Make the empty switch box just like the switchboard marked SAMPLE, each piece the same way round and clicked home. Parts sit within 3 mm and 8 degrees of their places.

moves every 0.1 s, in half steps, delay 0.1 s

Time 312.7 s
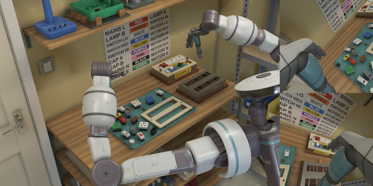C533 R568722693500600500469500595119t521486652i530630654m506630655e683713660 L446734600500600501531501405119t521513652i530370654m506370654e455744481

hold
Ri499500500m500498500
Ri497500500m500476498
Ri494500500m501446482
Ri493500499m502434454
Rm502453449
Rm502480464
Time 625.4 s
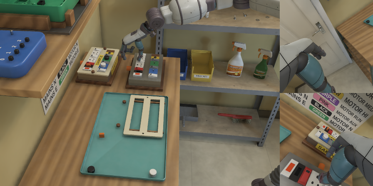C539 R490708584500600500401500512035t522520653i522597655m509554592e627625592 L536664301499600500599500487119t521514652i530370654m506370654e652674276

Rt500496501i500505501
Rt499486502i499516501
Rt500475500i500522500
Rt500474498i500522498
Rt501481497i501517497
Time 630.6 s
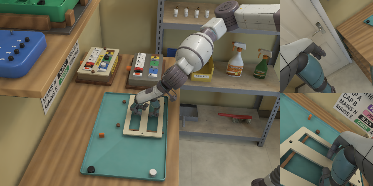C539 R506734498495600501401495511017t524529633i526578635m509554592e609646577 L536664301499600500599500487119t521514652i530370654m506370654e652674276

Rt500504499i500498499m500500499
Rm500500497
Rt500504499i500497499
Rm500500497
Rt500503499i501495498m500500498
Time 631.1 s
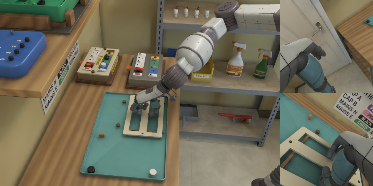C539 R506734497495600501401495511014t524532633i526579635m509554589e609646577 L536664301499600500599500487119t521514652i530370654m506370654e652674276

Rt500503499m500500497
Ri501494498
Rt500504498i501493497m500500497
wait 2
R500496500t500505497i501491496m500501498
R500490502
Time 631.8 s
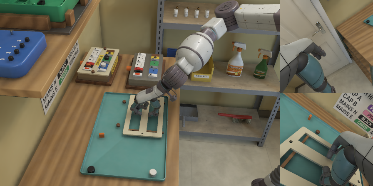C539 R506734497495600501401495511014t524533634i526579636m509554585e609646577 L536664301499600500599500487119t521514652i530370654m506370654e652674276

R498482500t501506497i502490496m500501498
R500476500
R500470500t500507496i502489495m500500498e498480506
R500464500
R500462500t500509496i502488495m500500498
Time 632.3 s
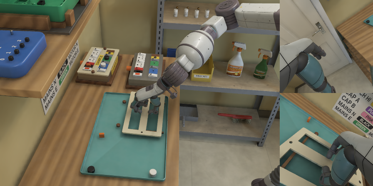C539 R506729498495600501401495511014t525533634i526579636m509555582e609642579 L536664301499600500599500487119t521514652i530370654m506370654e652674276

R500466500
R500478500
Rt500509495i502488494m500500498
hold
hold
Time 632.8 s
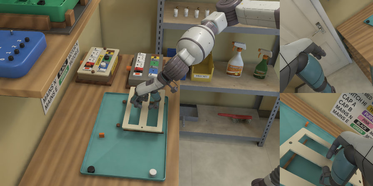C539 R506723498495600501401495511014t525533634i526579636m509555579e609641579 L536664301500600500599500487119t521514652i530370654m506370654e652674276

R500472502
R500444506
R500424528e518456522
R502430552e532450532
R502444582498500498500e552454540
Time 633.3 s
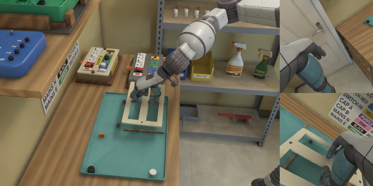C539 R506712501495600501401495511014t525533634i526579636m509555579e613633583 L536664300499600500599501487119t521514652i530370654m506370654e652674276

R504464600496500498500e564464542
R505476612e570468542
R505484614498500500500e568470536
R505490614e564476530
R505490614498500500500e562476526
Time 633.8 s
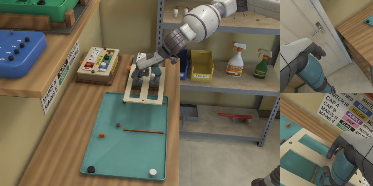C539 R508705527495600499401495511014t525533634i526579636m509555579e629626593 L536664301499600500599501487119t521514652i530370654m506370654e652674276

R505498614496500498500e556480522
R505498614e552482520
R505500614498500500500e546484516
R505504614498500500500
R503504614
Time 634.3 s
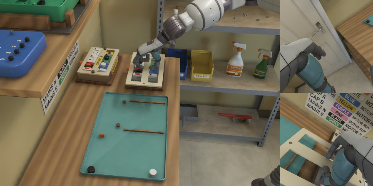C539 R509704559496600497401496510014t525533634i526579636m509555579e642621597 L536664301499600500599501487119t521514652i530370654m506370654e652674276

R505510610498500500500
R504514600
R502518586
R502528560
R502536538
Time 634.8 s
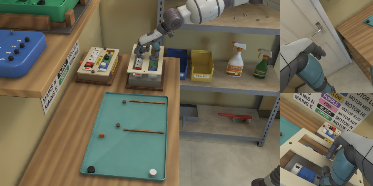C539 R510708581496600496401497510014t525533634i526579636m509555579e647621598 L536664301499600500599501487119t521514652i530370654m506370654e652674276

R502534518500500500500e494502498
R500524506
R500510500
hold
R500500500
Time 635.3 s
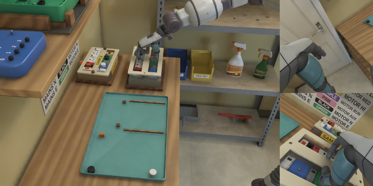C539 R511714585496600495401497510014t525533634i526579636m509555579e645622598 L536664301500600500599500487119t521514652i530370654m506370654e652674276

hold
hold
R500504498498500500500
R500508498
R502512500498500500500
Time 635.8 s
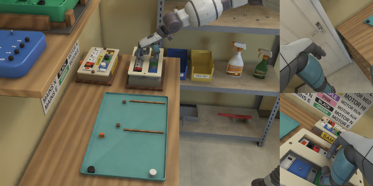C539 R511715584496600494401497510014t525533634i526579636m509555579e645622598 L536664301500600500599500487119t521514652i530370654m506370654e652674276

R502512500498500500500
R502510500
R500508500
R500508500
R500510500
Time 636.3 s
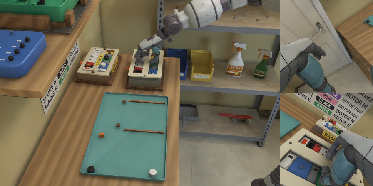C539 R511718584496600494401497510014t525533634i526579636m509555579e645623598 L536664301499600500599500487119t521514652i530370654m506370654e652674276

R500510500
R500508500
R500508500
R500500500
Rt499509495
